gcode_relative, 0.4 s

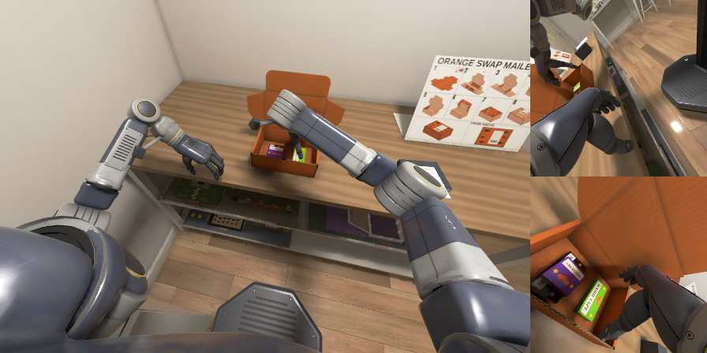R 602 -9 97, 5 -34 -94, 100 3 4, 96, tips 15 -14 122, 21 105 124, 4 105 126, -13 106 122, -27 102 104. L 444 287 46, 0 -3 -100, 1 100 -3, 70, tips 15 -4 124, 21 -89 125, 3 -90 126, -13 -90 122, -27 -90 109. Base. Head 12 53. Camera 107 17 539, 59 12 -80, 20 -98 0

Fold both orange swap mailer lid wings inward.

T1 G91 G1 X-2.9 Y-0.3 Z12.9
T1 M100 (thumb) 0.0 1.9 1.2
T2 G91 G1 X0.0 Y0.0 Z0.0 A0.0 B0.0 C0.0 S70.7
